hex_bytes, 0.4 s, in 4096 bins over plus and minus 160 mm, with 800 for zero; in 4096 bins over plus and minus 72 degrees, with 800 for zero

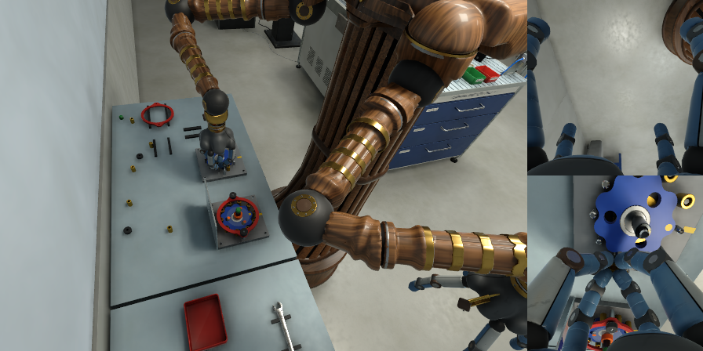R -99 847 757, 0 100 0, 95 0 -30, 8, tips 0 -16 179, 14 -1 178, -3 11 176, -15 -3 179. L 510 653 179, 0 100 0, -85 0 53, 195, tips 0 110 179, 110 0 179, 0 -110 179, -110 0 179. Base. Camera 1763, 7 77 64, 100 -9 0

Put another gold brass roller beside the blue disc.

81F809808800800800FFF8008008007FD80E7FE7F47FC80C8037EE7FE800800800800800800000800800800800800800800800800800800800800800800
